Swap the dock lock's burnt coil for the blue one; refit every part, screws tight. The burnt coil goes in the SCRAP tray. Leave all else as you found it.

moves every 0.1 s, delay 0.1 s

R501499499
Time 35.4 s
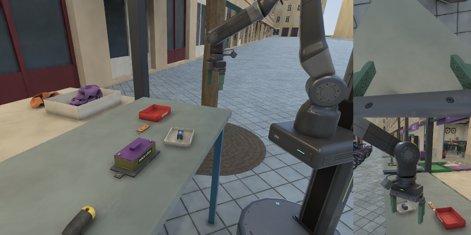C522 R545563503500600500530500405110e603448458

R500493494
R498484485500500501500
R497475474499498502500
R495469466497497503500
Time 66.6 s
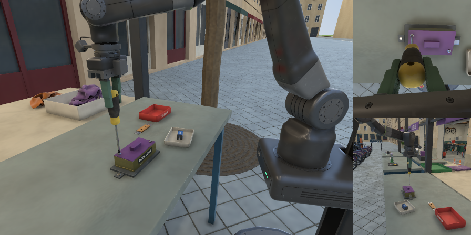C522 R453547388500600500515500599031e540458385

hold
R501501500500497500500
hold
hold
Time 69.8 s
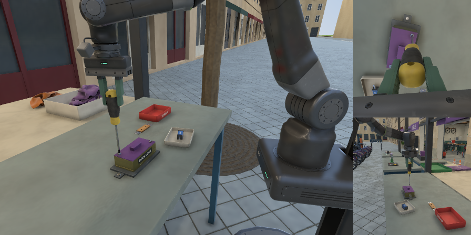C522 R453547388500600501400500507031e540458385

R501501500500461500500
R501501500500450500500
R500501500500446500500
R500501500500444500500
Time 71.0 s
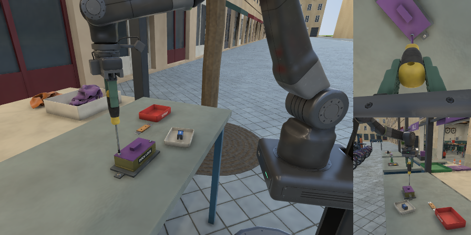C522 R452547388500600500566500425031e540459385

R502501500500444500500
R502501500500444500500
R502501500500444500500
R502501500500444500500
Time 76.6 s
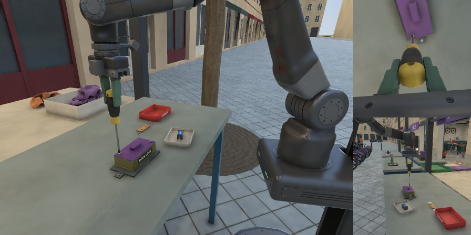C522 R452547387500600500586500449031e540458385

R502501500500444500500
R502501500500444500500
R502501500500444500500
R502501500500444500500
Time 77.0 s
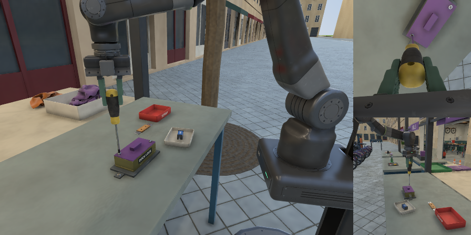C522 R453546387500600500592500540031e540458385

R502501500500444500500
R502501501500444500500
R502501501500444500500
R501501501500448500500
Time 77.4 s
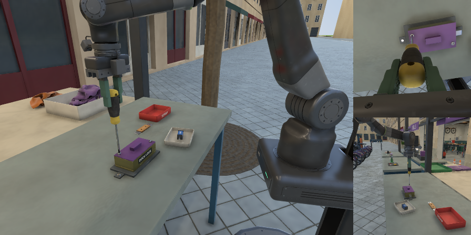C522 R453546388500600500532500595031e541458385

R501501500500468500500
R501501500500488500500
hold
hold
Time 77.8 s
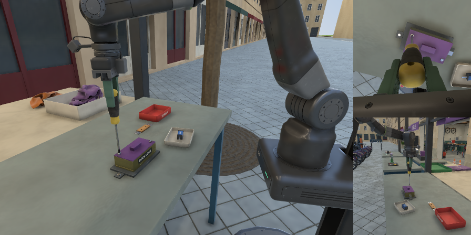C522 R453546388501600500504500600031e540458385

R501497500500507500500
R501494500500516500500
R502494500500531501500
R502497500500545501500
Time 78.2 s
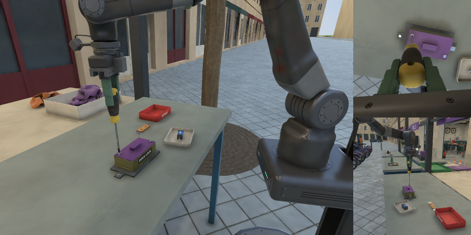C522 R453545387500600500529500596031e541458385

R501499500500550500500
R500499500500551500500
R500499500500552500500
R501499500500552500500
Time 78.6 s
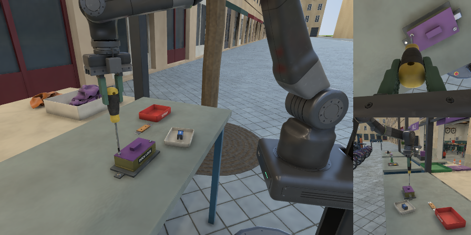C522 R453545387500600500588500548031e541458385

R501499501500552500500
R501499501500552500500
R500499501500552501500
R500499501500552501500
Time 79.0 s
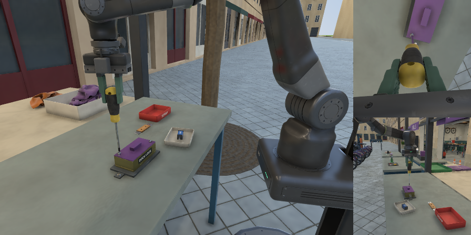C522 R452545387500600500596500471031e541458385

R501499501500552500500
R501499501500552500500
R501499501500552500500
R501499500500552500500
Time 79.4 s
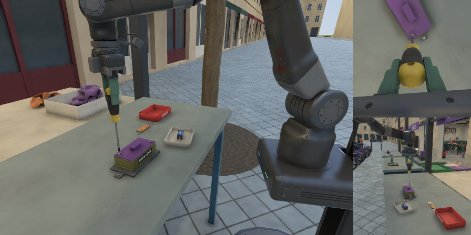C522 R452545388500600500547500412031e541458385

R501500501500552500500
R501501501500548501500
R502503501500528501500
R502504500500505500500
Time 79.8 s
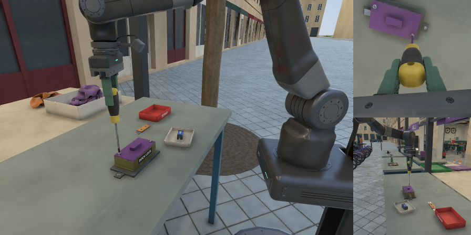C522 R452546388499600501485501401031e541458385

R501502500500487500500
R501501500500475500500
R501501500500462500500
R501501500500451500500
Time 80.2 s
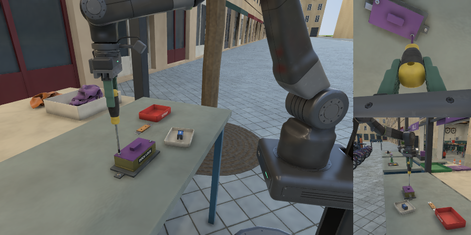C522 R452546388499600500520501402031e541458385

R501501500500447499500
R501501500500446500500
R502501500500445500500
R502501500500445500500
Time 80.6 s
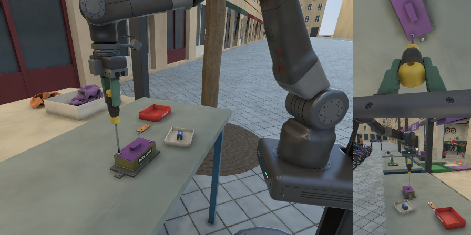C522 R452546388500600500579500438031e540458385

R502501500500445500500
R502501500500445500500
R502501500500446500500
R502501500500446500500
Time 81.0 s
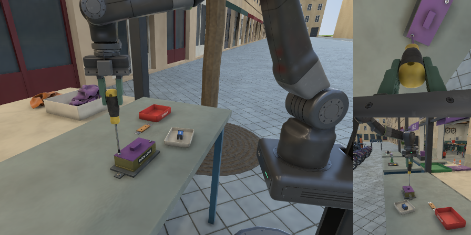C522 R452546387500600500597500525031e540458385

R502501500500445500500
R502501500500449500500
R502501500500468500500
R502501500500488500500
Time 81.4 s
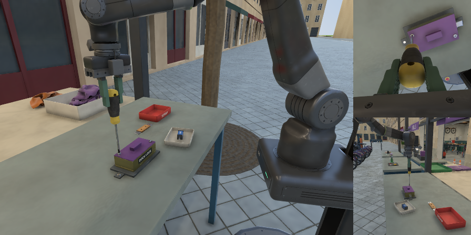C522 R453546387500600500560500580031e541458385

hold
hold
R501495501
R502490501500502500500
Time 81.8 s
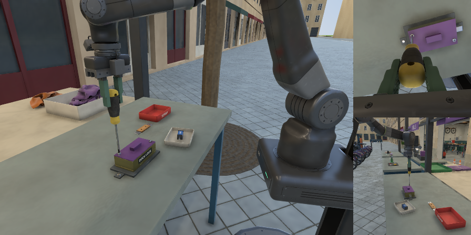C522 R453546387500600500558500581031e541458385

R504486503500515500500
R507486505500529500500
R508489507500540500500
R508493508500546500500
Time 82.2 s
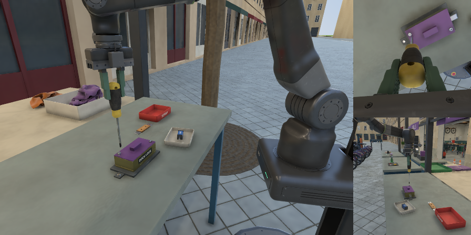C522 R454541389500600500580500560031e543457386

R508494508500548500500
R508494507500549500500
R508495507500549500500
R508496508500549500500
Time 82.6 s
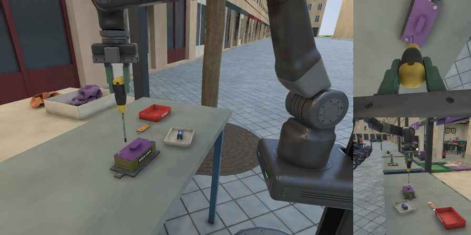C522 R458539392500600500598500482031e547454388

R508496508501549500500
R508496508501549500500
R509496508500549500500
R509496509500550500500
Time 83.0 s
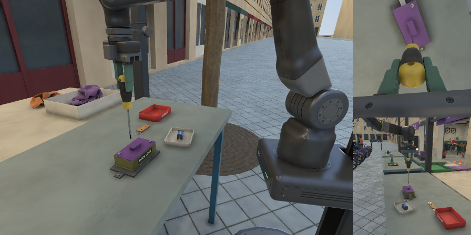C522 R461538396500600500560500420031e550453389

R509496508500550500500
R509497508500549500500
R509497508500549500500
R508497508500549500500
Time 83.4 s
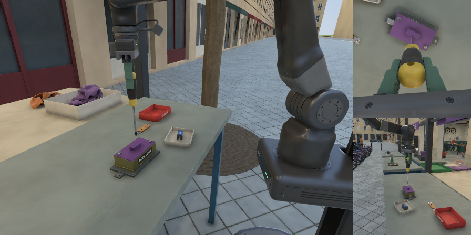C522 R464536399501600500489500401031e553451390

R509497508500549500500
R510498508500549500500
R510498508500549501500
R509498508500549501500
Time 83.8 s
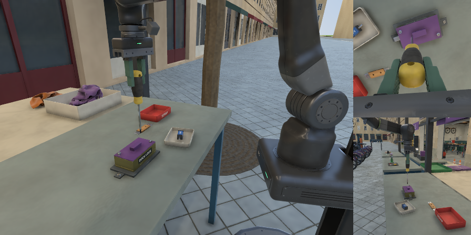C522 R468536403500600500424500435031e556450392

R510498508500549500500
R510499508500549500500
R510500507500549500500
R510500507500549500500
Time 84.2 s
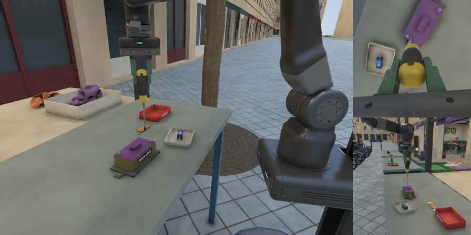C522 R472536406500600500400500504031e559448393

R509503507500544500500
R509507506500537500500
R506505504500522500500
hold
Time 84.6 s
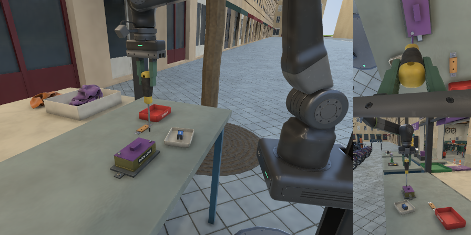C522 R475538409500600500416500554031e561448394

hold
hold
hold
R501509499
R501518499501501500500
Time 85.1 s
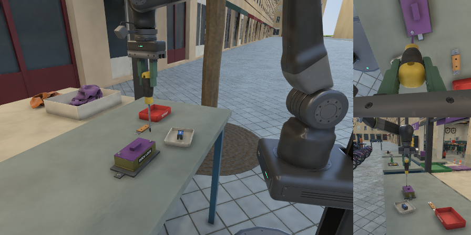C522 R475540409500600500416500554031e560448394

R501518500
R501513500
R501508501
R502505500
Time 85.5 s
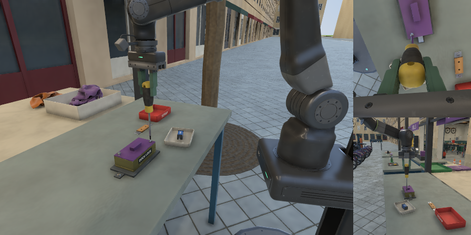C522 R475546409500600501416500555031e558449394

R502504500500498501500
R501503500500494501500
R501502501500486500500
R500502501500479500500
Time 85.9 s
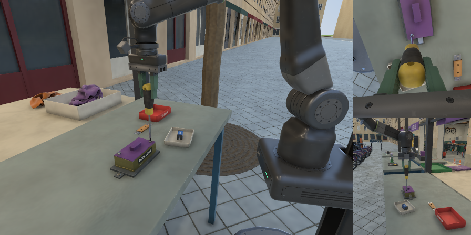C522 R475547409500600500411499546031e557449394

R501501500500485500500
R501501500
hold
R501501500500499500500
